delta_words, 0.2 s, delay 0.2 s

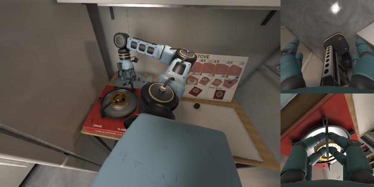R -71 381 444, 8 95 -30, 73 -26 -63, 0, tips 19 -8 130, 19 8 131, -19 9 130, -19 -8 131. L -221 262 -495, 3 100 -8, -66 8 75, 112, tips 19 66 131, 19 -66 131, -19 -66 131, -19 66 131. Base. Head -75 48. Camera 1395, 0 74 67, 100 0 0

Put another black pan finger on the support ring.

R right 1 down 1 near 4 tipnear 1 ccw 2t500513494i500477487m500479489r500522488 L right 0 B500500500 E501500
